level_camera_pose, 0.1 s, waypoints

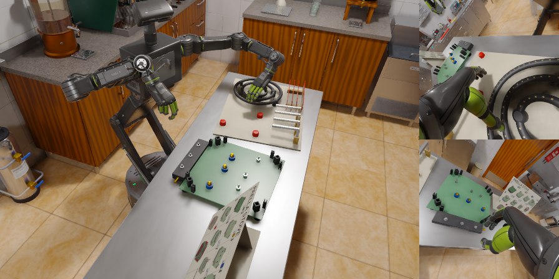R -148 782 1060, 0 100 0, 75 0 -66, 28, tips 16 25 124, 24 69 125, 7 69 125, -10 41 66, -22 39 60. L 290 964 1499, 1 100 -1, 76 0 65, 96, tips 15 23 118, 21 -116 118, 4 -117 120, -13 -117 116, -28 -113 95. Base. Camera 1948, 2 65 76, 100 -3 0
R463696515500600500575500434028t500500500i500500500m500500500r500500500l500500500 L572741625501600499576500565096t500500500i500500500m500500500r500500500l500500500 B500500500

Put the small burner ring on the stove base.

R463695515500600500575500434029m500501500 L577742645500600499591500541096i500501500
